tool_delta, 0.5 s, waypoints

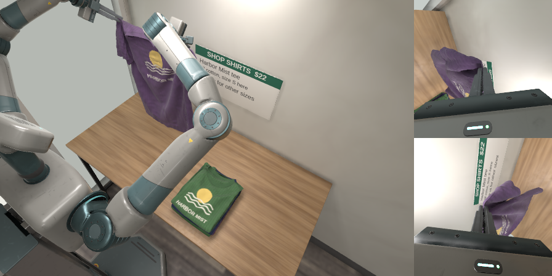R -65 541 902, 28 65 70, -38 75 -55, 3. L -385 540 1124, 57 65 51, 38 -75 54, 3. Base. Camera 1319, 3 78 63, 100 -4 0

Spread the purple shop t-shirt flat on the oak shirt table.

R476532470503511500502 L528467461498511500502 B501501501
